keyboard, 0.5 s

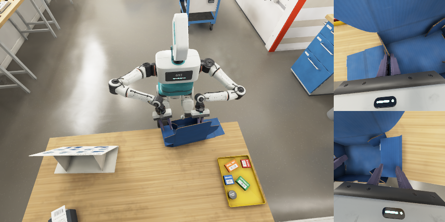R -23 1081 547, 22 94 -27, -98 20 -7, 47. L 232 1133 552, 8 80 -60, -99 2 -11, 9. Base. Camera 1960, -2 84 54, 100 2 0

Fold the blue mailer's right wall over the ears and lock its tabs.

R> r16 w4 i2 q1 l1 x1 L> d6 f1 s2 q2 l1 x9
